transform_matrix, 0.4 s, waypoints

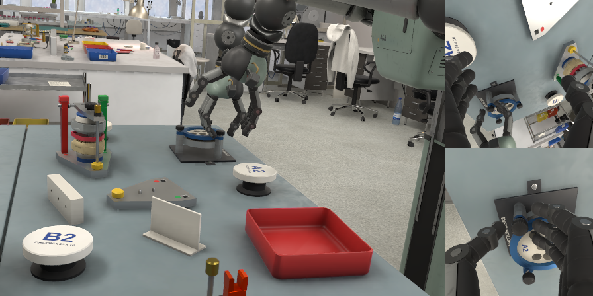R 559 4 942, 2 1 -100, 99 11 2, 33, tips 0 -26 145, 23 24 146, 0 25 147, -23 24 146. L 598 230 1034, 36 -22 -91, 93 1 36, 109, tips 0 64 145, 23 -63 146, 0 -63 146, -23 -63 146. Base. Camera 737 1217 1241, -15 -95 -27, -99 13 8
right matrix: -0.114 0.993 0.017 0.559 0.993 0.114 0.005 0.004 0.003 0.017 -1.000 0.942; gripper: 0.033; thumb: 0.000 -0.026 0.145; index: 0.023 0.024 0.146; middle: 0.000 0.025 0.147; ring: -0.023 0.024 0.146
left matrix: 0.075 0.932 0.355 0.598 0.975 0.007 -0.223 0.230 -0.210 0.363 -0.908 1.034; gripper: 0.109; thumb: 0.000 0.064 0.145; index: 0.023 -0.063 0.146; middle: 0.000 -0.063 0.146; ring: -0.023 -0.063 0.146
base: 0.000 0.000 0.000

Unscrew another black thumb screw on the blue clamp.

right matrix: -0.129 0.992 0.013 0.559 0.992 0.129 0.004 0.004 0.002 0.014 -1.000 0.942; gripper: 0.021; thumb: 0.000 -0.019 0.145; index: 0.023 0.017 0.146; middle: 0.000 0.018 0.147; ring: -0.023 0.017 0.146
left matrix: 0.074 0.932 0.355 0.598 0.975 0.007 -0.223 0.230 -0.210 0.363 -0.908 1.034; thumb: 0.000 0.065 0.145
